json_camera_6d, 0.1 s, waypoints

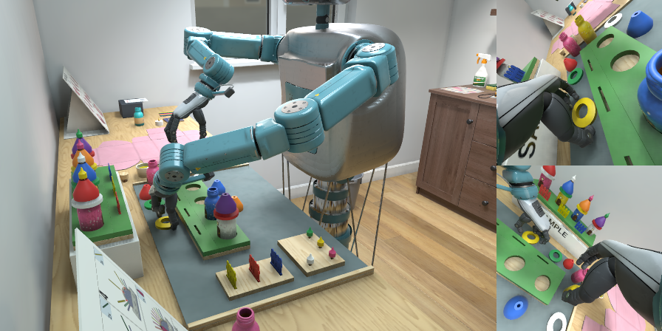R -174 -72 1123, 1 93 36, -92 15 -36, 62, tips 15 8 125, 21 85 125, 4 85 125. L -211 142 994, 1 93 37, 62 29 -73, 42, tips 15 -8 118, 15 -86 120, 6 -44 75. Base. Camera 520, -1 -93 -37
{"right": {"position": [-0.174, -0.072, 1.123], "rotation": [0.392, 0.332, -0.858, -0.920, 0.147, -0.363], "gripper": 0.062, "thumb": [0.015, 0.008, 0.125], "index": [0.021, 0.085, 0.125], "middle": [0.004, 0.085, 0.125]}, "left": {"position": [-0.211, 0.142, 0.994], "rotation": [0.783, -0.237, 0.575, 0.622, 0.289, -0.728], "gripper": 0.042, "thumb": [0.015, -0.008, 0.118], "index": [0.015, -0.086, 0.120], "middle": [0.006, -0.044, 0.075]}, "base": [0.000, 0.000, 0.000]}

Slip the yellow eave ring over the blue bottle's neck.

{"right": {"position": [-0.174, -0.072, 1.122], "rotation": [0.392, 0.332, -0.858, -0.920, 0.147, -0.363], "gripper": 0.062, "thumb": [0.015, 0.008, 0.125], "index": [0.021, 0.085, 0.125], "middle": [0.004, 0.085, 0.125]}, "left": {"position": [-0.210, 0.153, 0.997], "rotation": [0.782, -0.234, 0.577, 0.623, 0.286, -0.728], "gripper": 0.035, "thumb": [0.016, -0.013, 0.110], "index": [0.015, -0.081, 0.112], "middle": [0.006, -0.044, 0.075]}, "base": [0.000, 0.000, 0.000]}
